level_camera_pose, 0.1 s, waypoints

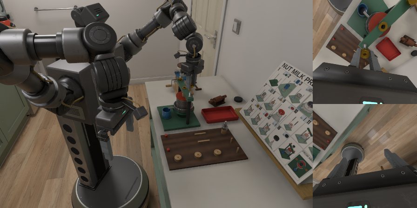R -111 424 438, 0 100 0, -37 0 -93, 110. L 159 505 899, 0 100 0, 76 0 65, 25. Base. Camera 768, -1 56 83, 100 2 0
R472606360500600500463500407110 L540626475500600500576500565025 B500500500

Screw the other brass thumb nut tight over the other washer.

L540630475500600500577500564000 B500500501
